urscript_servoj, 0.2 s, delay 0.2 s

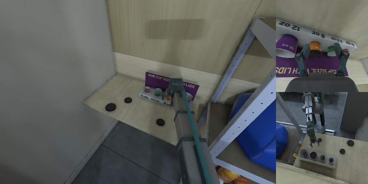R joints -23 95 109 109 0 -74 -1, 747 303 128, 34 15 -93, -41 91 0, 74. Torso joints 604. Camera 31 208 783, 68 34 -65, 45 -89 0
servoj([-0.4099, 1.6667, 0.109, 0.109, 0.0026, -1.2838, -0.0115])
rq_move(60)
set_torso([0.604])

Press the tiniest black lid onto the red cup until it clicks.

servoj([-0.4716, 1.6242, 0.058, 0.058, 0.0006, -1.2482, -0.0071])
